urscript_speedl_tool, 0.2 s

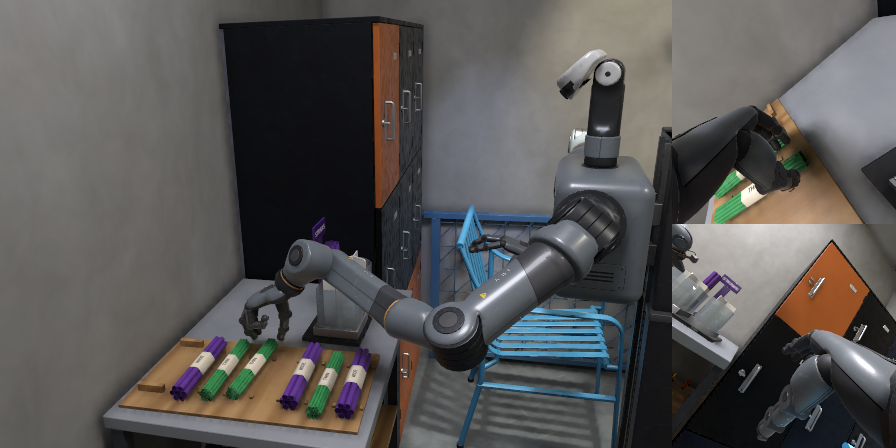R 397 601 1483, -74 62 27, -58 -78 22, 96, tips 17 -13 122, 29 106 123, 6 107 125, -18 107 121. L -171 605 1135, -3 100 1, 96 4 -29, 41, tips 17 -18 124, 26 -75 125, 6 -76 124, -13 -40 66. Base. Camera 663, -1 30 95, 100 4 0

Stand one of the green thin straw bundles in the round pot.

speedl(in_tool([0.000, 0.000, 0.000, 0.00, 0.00, 0.00]), a=5) # right
rq_move(0) # right
set_thumb([0.000, 0.000, 0.000]) # right
set_index([0.000, 0.000, 0.000]) # right
set_middle([0.000, 0.000, 0.000]) # right
set_ring([0.000, 0.000, 0.000]) # right
speedl(in_tool([-0.003, 0.006, 0.091, 0.00, 0.00, 0.00]), a=5) # left
rq_move(160) # left
set_thumb([0.000, 0.000, 0.000]) # left
set_index([0.000, 0.005, 0.000]) # left
set_middle([0.000, 0.009, -0.002]) # left
set_ring([0.000, 0.000, 0.000]) # left
set_base([0.000, 0.000, 0.00])
